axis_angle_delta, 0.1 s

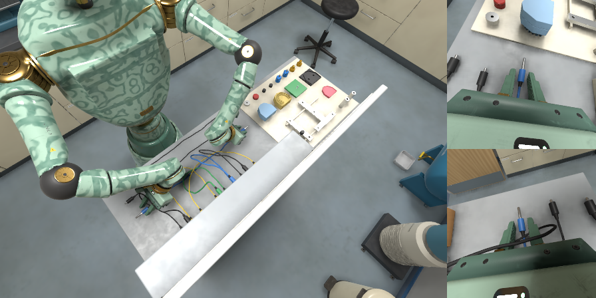R 447 -230 18, 1 -72 -69, -100 -1 0, 25. L 437 276 18, -1 72 -70, 100 2 0, 25. Base. Camera 718 -128 855, -29 31 -91, 67 75 4

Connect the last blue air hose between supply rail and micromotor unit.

right position: 0.0 0.0 -0.1; rotation: 0.64 -0.50 0.59 0.1
left position: 0.1 0.0 -0.1; rotation: -0.31 -0.50 -0.81 0.1
base: 0.0 0.0 0.0
